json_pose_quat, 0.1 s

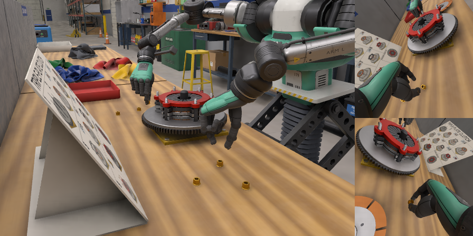R 501 -222 42, 0 0 -100, 50 87 0, 1, tips 15 35 124, 16 58 126, 6 45 63, -10 43 56, -22 41 51. L 467 258 63, 0 -1 -100, -52 86 0, 11, tips 15 -29 125, 15 -66 125, 6 -43 74, -10 -40 66, -22 -39 59. Base. Camera 796 820 342, -35 -88 -32, -93 37 -1
{"right": {"position": [0.501, -0.222, 0.042], "rotation": [0.001, -0.257, -0.966, 0.001], "gripper": 0.001, "thumb": [0.015, 0.035, 0.124], "index": [0.016, 0.058, 0.126], "middle": [0.006, 0.045, 0.063], "ring": [-0.010, 0.043, 0.056], "little": [-0.022, 0.041, 0.051]}, "left": {"position": [0.467, 0.258, 0.063], "rotation": [0.003, 0.268, -0.963, 0.003], "gripper": 0.011, "thumb": [0.015, -0.029, 0.125], "index": [0.015, -0.066, 0.125], "middle": [0.006, -0.043, 0.074], "ring": [-0.010, -0.040, 0.066], "little": [-0.022, -0.039, 0.059]}, "base": [0.000, 0.000, 0.000]}

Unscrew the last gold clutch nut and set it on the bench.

{"right": {"position": [0.501, -0.222, 0.029], "rotation": [0.000, -0.257, -0.966, 0.001], "gripper": 0.000, "thumb": [0.017, 0.049, 0.120], "index": [0.018, 0.043, 0.120], "little": [-0.021, 0.042, 0.050]}, "left": {"position": [0.468, 0.258, 0.063], "gripper": 0.010, "index": [0.015, -0.065, 0.125], "middle": [0.006, -0.043, 0.073], "ring": [-0.010, -0.040, 0.065], "little": [-0.022, -0.040, 0.059]}}
